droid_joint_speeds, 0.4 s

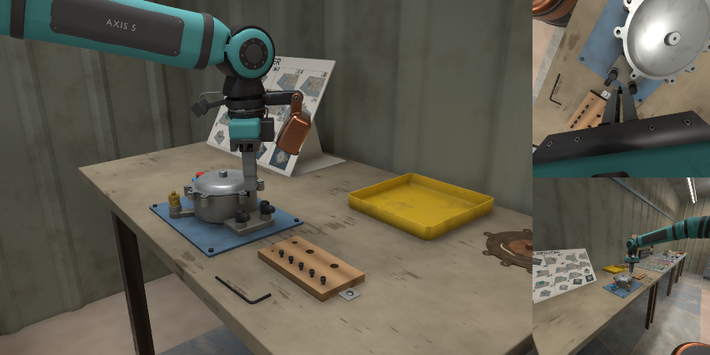R joints 17 8 98 0 75 29, 682 -200 100, 0 0 -100, 73 68 0, 7. Base. Camera 194 -791 383, 62 70 -34, 74 -67 -5

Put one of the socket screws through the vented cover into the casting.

[-0.06, 0.01, 0.01, -0.01, -0.03, 0.26, 0.96, 0.000, 0.000, 0.000]
